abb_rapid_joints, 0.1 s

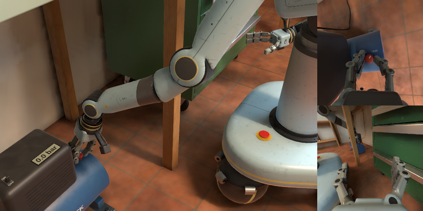R joints -12 27 71 139 -74 42, 278 -269 347, 55 83 -7, 83 -56 -3, 104. L joints 36 21 44 16 -43 -30, 549 488 205, 31 17 -94, -26 -93 -25, 29. Torso joints 96. Camera -119 1021 1044, 44 -65 -61, -83 -56 0
T_ROB_R: MoveAbsJ [-12.3,27.3,70.8,139.0,-73.7,41.6], vmax, fine, tool0;
T_ROB_R: g_MoveTo 104.0;
T_ROB_L: MoveAbsJ [35.8,20.6,44.0,16.2,-42.7,-30.4], vmax, fine, tool0;
T_ROB_L: g_MoveTo 29.0;
Set_torso [96.1];

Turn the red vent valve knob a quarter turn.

T_ROB_R: MoveAbsJ [-12.2,27.3,70.6,139.0,-73.7,41.5], vmax, fine, tool0;
T_ROB_L: MoveAbsJ [35.7,20.5,44.5,14.5,-43.0,-48.0], vmax, fine, tool0;
T_ROB_L: g_MoveTo 12.4;
